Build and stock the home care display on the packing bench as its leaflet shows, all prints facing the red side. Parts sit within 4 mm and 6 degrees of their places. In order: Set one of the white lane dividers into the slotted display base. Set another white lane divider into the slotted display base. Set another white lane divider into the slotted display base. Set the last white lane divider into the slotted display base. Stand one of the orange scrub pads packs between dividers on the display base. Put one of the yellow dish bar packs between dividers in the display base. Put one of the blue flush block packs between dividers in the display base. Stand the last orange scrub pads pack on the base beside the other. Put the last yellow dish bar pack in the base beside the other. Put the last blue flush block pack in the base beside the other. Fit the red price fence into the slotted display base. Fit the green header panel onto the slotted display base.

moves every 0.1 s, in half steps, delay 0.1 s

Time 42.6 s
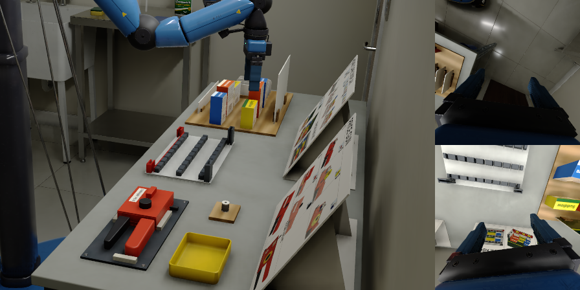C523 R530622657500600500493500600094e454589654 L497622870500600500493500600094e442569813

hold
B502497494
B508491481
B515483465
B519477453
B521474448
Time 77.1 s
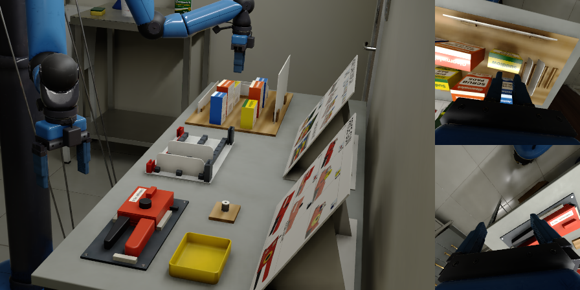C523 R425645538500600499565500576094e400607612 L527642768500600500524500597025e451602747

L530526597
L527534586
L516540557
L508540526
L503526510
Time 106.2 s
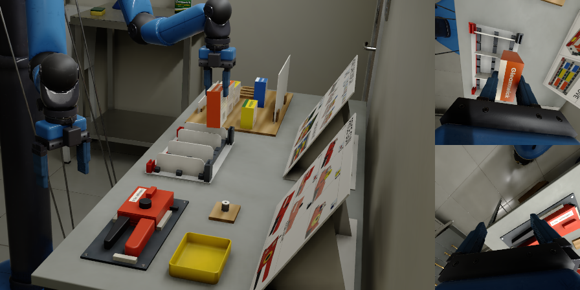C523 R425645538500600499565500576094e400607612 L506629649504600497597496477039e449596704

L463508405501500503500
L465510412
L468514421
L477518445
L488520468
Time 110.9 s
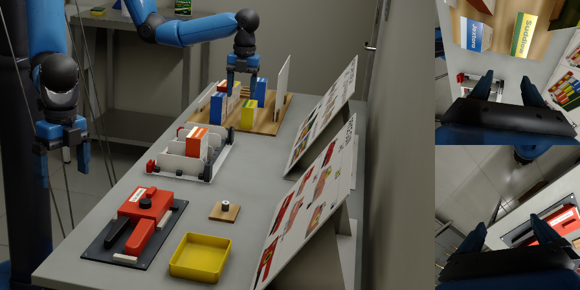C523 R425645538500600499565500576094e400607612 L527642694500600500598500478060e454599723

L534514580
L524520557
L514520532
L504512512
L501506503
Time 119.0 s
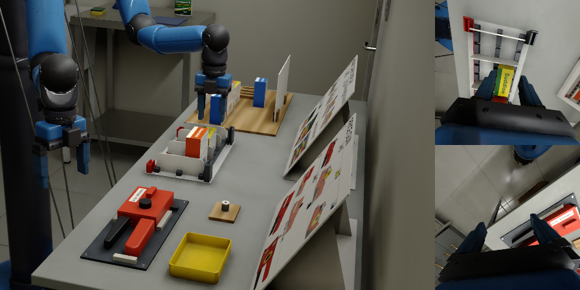C523 R425645538500600500565500576094e400607612 L504647653500600500597499476050e447598708

L538486602502498501510
L539488600
L540490603
L540492603
L538494602502498501500
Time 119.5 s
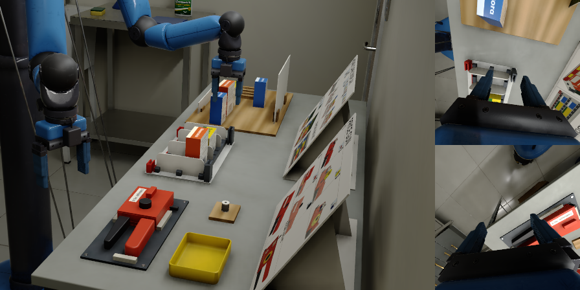C523 R425645538500600499565500576094e400607612 L515642681500600500597500477060e448602720

L539494600
L540494603
L540492603
L538492602
L539494600500498500500
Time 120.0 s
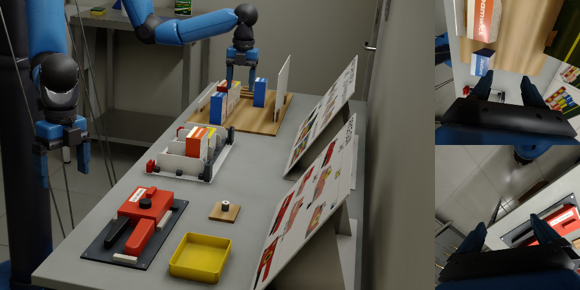C523 R425645538500600499565500576094e400607612 L527641710500600500598500478060e452601729

L541494601
L540494603
L538494602
L538494602
L539496600503498499500
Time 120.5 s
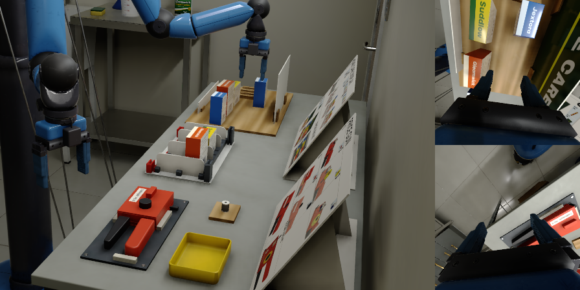C523 R425645538500600499565500576094e400607612 L538639738499600499598501479060e460598738

L537500595
L534504584
L523512561
L513516536
L505512515
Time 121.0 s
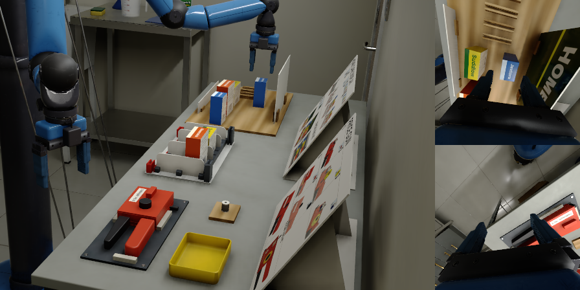C523 R425645538500600499565500576094e400607612 L547640762499600500598501480060e469591748

L501504503
hold
hold
L500500500
hold
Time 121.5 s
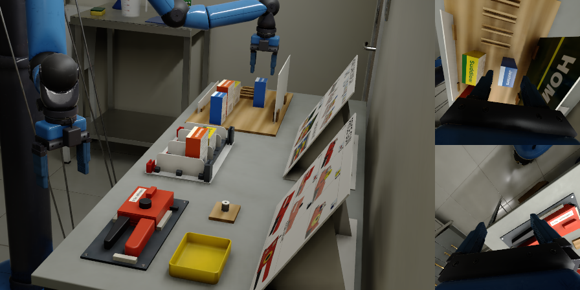C523 R425645538500600499565500576094e400607612 L548642764500600501598500480060e470591749

hold
hold
L497518490500502500500
L496536482
L498540487
L499534496
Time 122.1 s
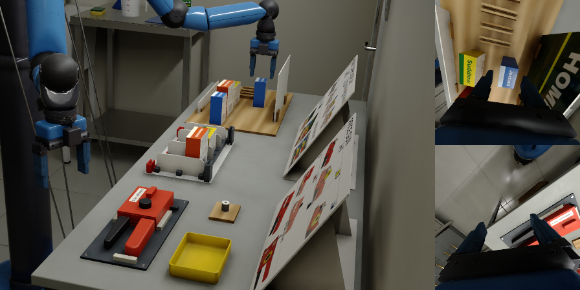C523 R425645538500600499565500576094e400607612 L547646762500600501598500479060e469591748

L500528500
L500520500
L500510500
hold
hold
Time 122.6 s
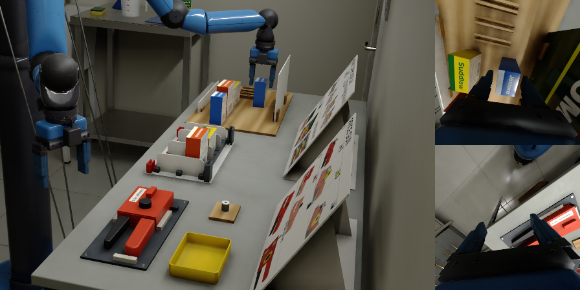C523 R425645538500600499565500576094e400607612 L547653762500600501598500479060e469591747

L498498499500500500477
hold
hold
hold
hold
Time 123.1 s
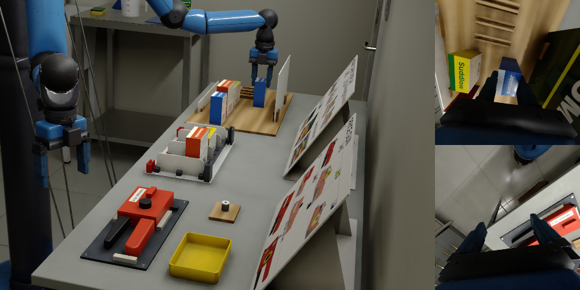C523 R425645538500600499565500576094e400607612 L547653762500600501598500479040e469592747

hold
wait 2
L500482500
L499462497
L492442480
L481430457
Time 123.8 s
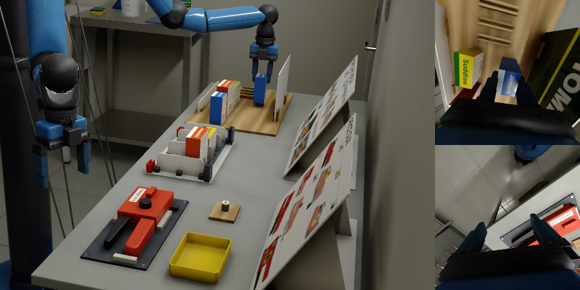C523 R425645538500600499565500576094e400607612 L547647761500600501598500479040e469592747

L471434433498502499500
L462448415499502497500
L458460409501500492500
L456468406499500485500
L455476406497502484500
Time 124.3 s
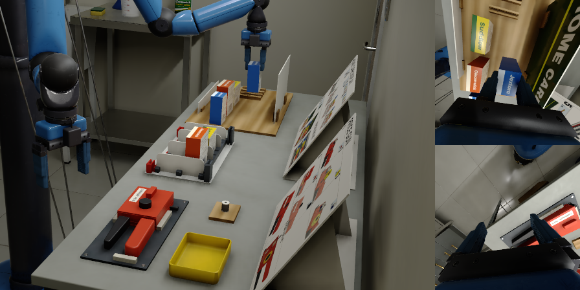C523 R425645538500600499565500576094e400607612 L538633740505600501597495478040e460598739

L453478405496502486500
L451480403494500487500
L452482401493500489500
L455484399492502493500
L457484400491502495500
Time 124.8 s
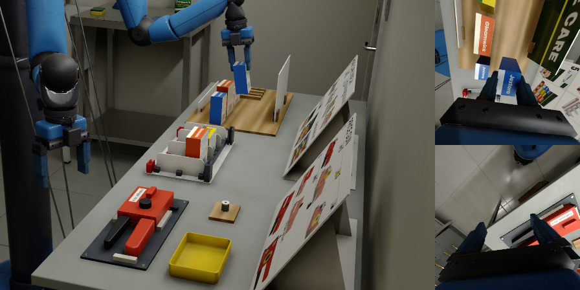C523 R425645538500600499565500576094e400607612 L525627713518598496596482478040e445604732

L455488399492502497500
L455490398492502497500
L456494396493502502500
L457498398494502504500
L459508399495502507500
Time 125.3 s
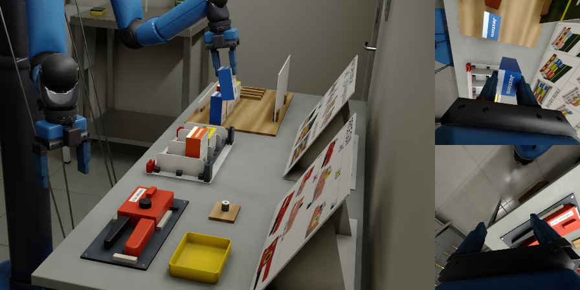C523 R425645538500600499565500576094e400607612 L512624685519598490595479477040e439605726

L462522402499500510500
L471538418502500511500
L479548438506502513500
L490544463508500513500
L500534483508500513500
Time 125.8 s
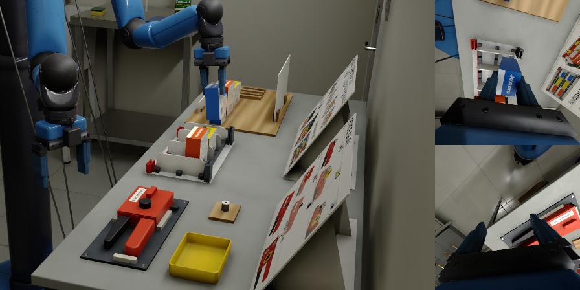C523 R425645538500600499565500576094e400607612 L504634663509599493597489476040e441603717

L505522493509500512500
L503514497509500512500
L501508498
L501502498501500503500
hold
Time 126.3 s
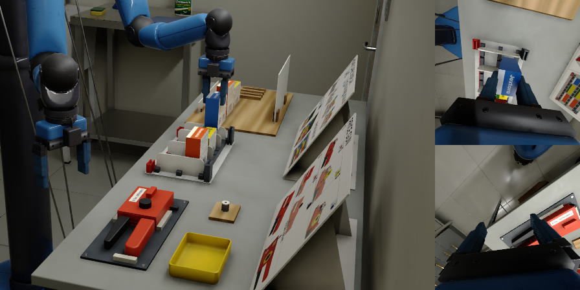C523 R425645538500600499565500576094e400607612 L505639662500600500597500476040e446600712

L499498502
hold
hold
hold
L498512499
L498526499503500499500
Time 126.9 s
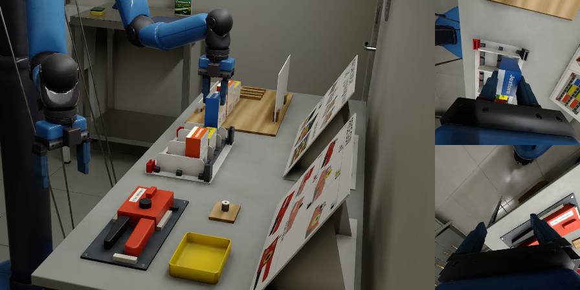C523 R425645538500600499565500576094e400607612 L505639662500600500597500476040e446600712

L498540499
L500548500
L499542502
L501530503
L500522500
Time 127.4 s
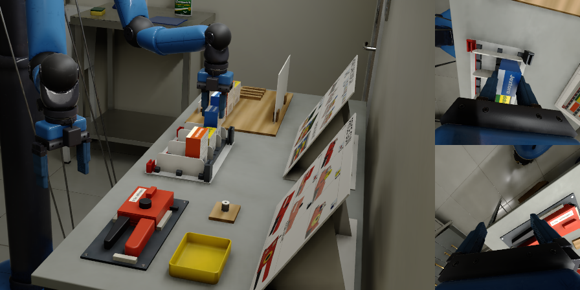C523 R425645538500600499565500576094e400607612 L505649662500600501597500476040e444601713

L500518500
hold
hold
hold
hold
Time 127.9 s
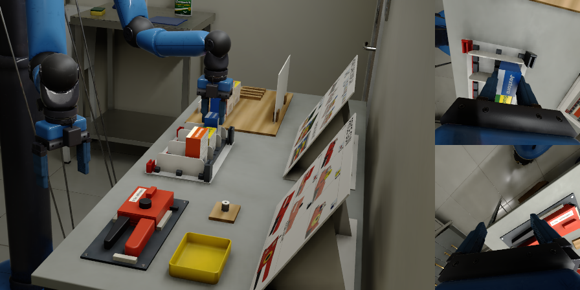C523 R425645538500600499565500576094e400607612 L505653662500600501597500476040e444601713

L498500499500500500510
hold
hold
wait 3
L501474503
L501448504
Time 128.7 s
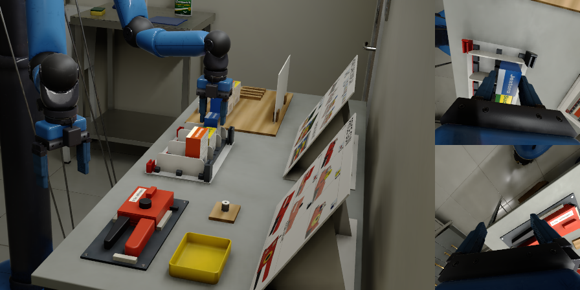C523 R425645538500600499565500576094e400607612 L505654662500600501597500476050e444601713

L503444522
L507452547
L510464574499502497500
L513476591498502495500
L513482598498502493500
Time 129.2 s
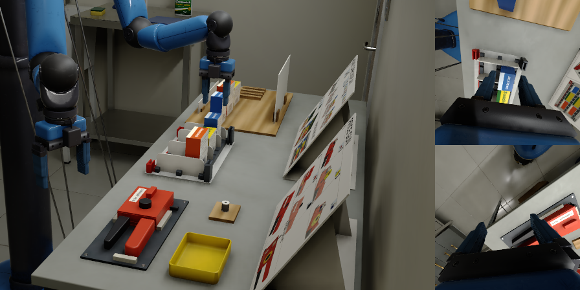C523 R425645538500600500565500576094e400607612 L506641671501600500597499476050e443603717

L514486598498502493510
L514490598498502493500
L514492598500502494500
L514494598502502494500
L514496600501502496500
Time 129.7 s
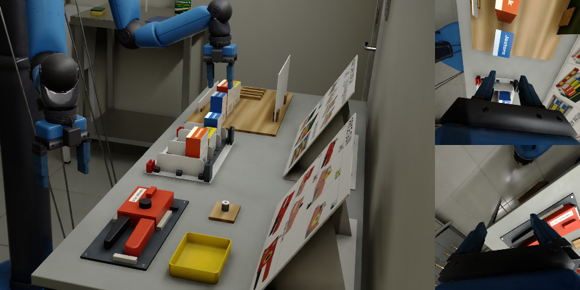C523 R425645538500600499565500576094e400607612 L510637699508600497596492474050e437606729

L514496600503502497500
L514498598503502497500
L513500596503502499500
L513502589504502501500
L511508572
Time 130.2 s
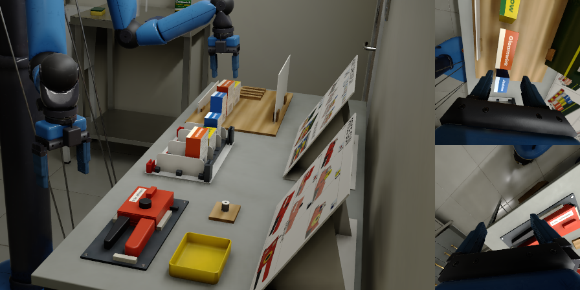C523 R425645538500600499565500576094e400607612 L514636726511599498595489472060e434607736

L507514551501500503500
L503514527502500507500
L502510507501500509500
L500506500502500507500
hold
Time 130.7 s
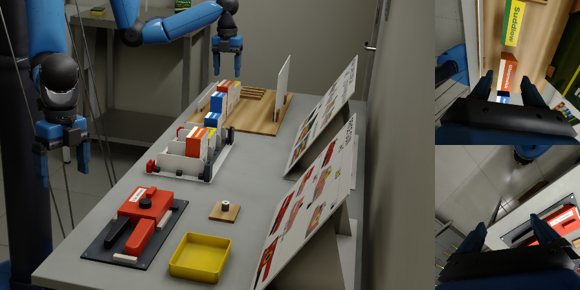C523 R425645538500600499565500576094e400607612 L516639738506600499596495471060e437607738

L501500498
hold
hold
L497518490501498504500
L495536483499498508500
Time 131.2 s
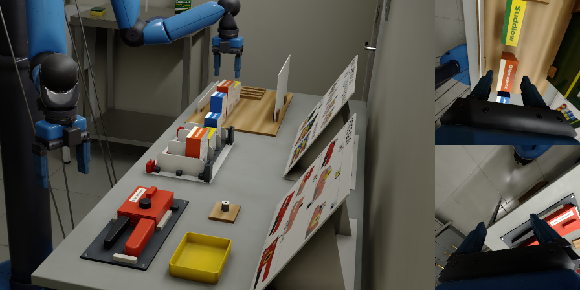C523 R425645538500600499565500576094e400607612 L516639738504600500596496471060e438607738

L498540487
L500534494499502502500
L498526499
L499520502500500500500
hold
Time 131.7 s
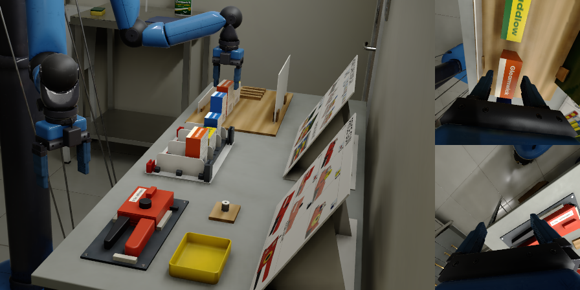C523 R425645538500600499565500576094e400607612 L515649735500600500596500471060e437607737

hold
L500500500
L498500499500500500477
hold
hold
L500500500
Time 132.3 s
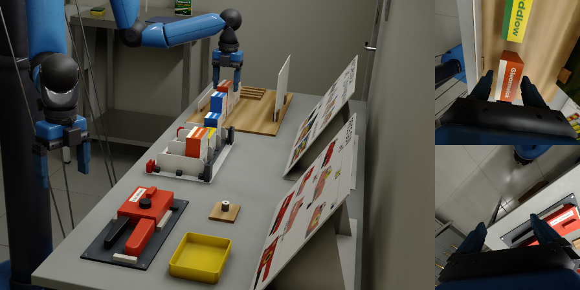C523 R425645538500600499565500576094e400607612 L515650736500600500596500471060e437607737

hold
hold
hold
hold
L498492499500500494500
L496486501499500485500
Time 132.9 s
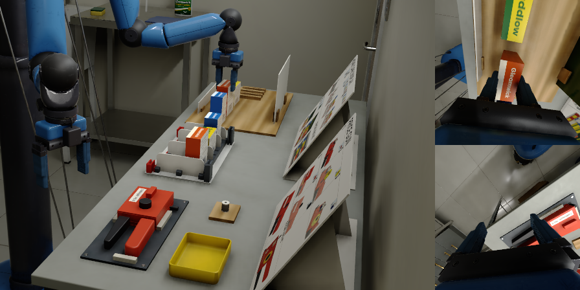C523 R425645538500600499565500576094e400607612 L515650736501600500596500471039e437607737

L493480502500500483500
L493470502500500483500
L494448500500500483500
L492426497500500483500
L491408488498500480500
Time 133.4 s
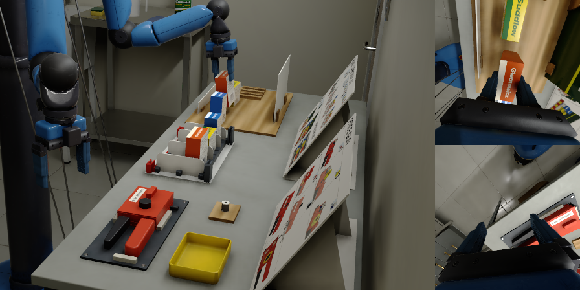C523 R425645538500600499565500576094e400607612 L514640736517599500594484471039e429608738

L485406476496500480500
L477426450495500485500
L473452425493500491500
L469476407490500499500
L468492398489500502500
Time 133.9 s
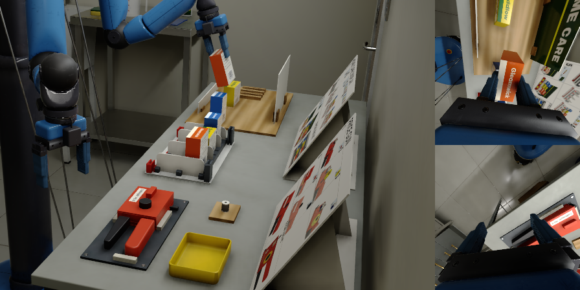C523 R425645538500600499565500576094e400607612 L508620723531595495591469473039e425609737

L467500395489500502500
L467500395489500502500
L467498395488500504500
L469498394489500507500
L469498394491500507500
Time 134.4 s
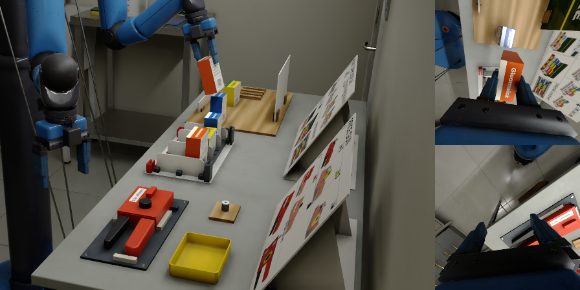C523 R425645538500600499565500576094e400607612 L499620694528595486592469476039e423609734

L469498394491500507500
L469498394491500507500
L469500394493500508500
L469502396495500509500
L469502396497500509500
